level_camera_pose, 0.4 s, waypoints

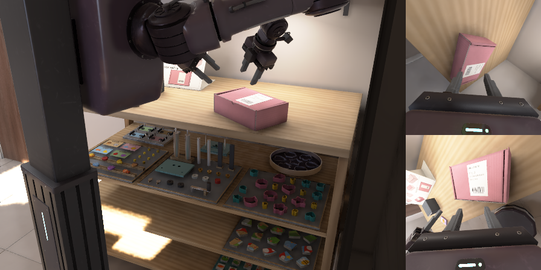R 151 322 1224, -24 84 48, 49 53 -69, 51. L 32 341 1309, 71 69 16, 46 -62 64, 50. Base. Camera 506, 0 40 92, 100 0 0
R538581556476584548549553431051 L508585577571569516546438564050 B500500500

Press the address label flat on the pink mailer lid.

L508585577571569516545438564050
